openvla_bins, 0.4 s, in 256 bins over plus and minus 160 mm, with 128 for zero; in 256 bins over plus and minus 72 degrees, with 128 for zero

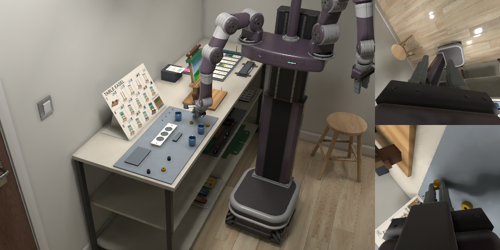R 43 -68 2389, -25 26 93, 25 95 -20, 12. L 797 -171 1851, 20 70 69, -81 51 -28, 40. Base. Camera 2112, 0 -83 -56

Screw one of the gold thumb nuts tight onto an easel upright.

127 134 133 128 129 128 0 128 128 128 128 128 128 109 128 128 128
